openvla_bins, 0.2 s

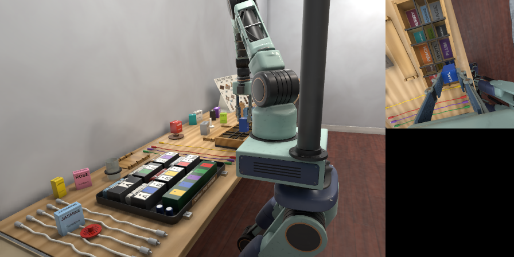R 260 -56 1320, 7 96 28, 85 9 -52, 39. Base. Camera 1235, -7 -96 -28

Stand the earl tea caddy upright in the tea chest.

132 131 131 128 129 128 60 128 128 128
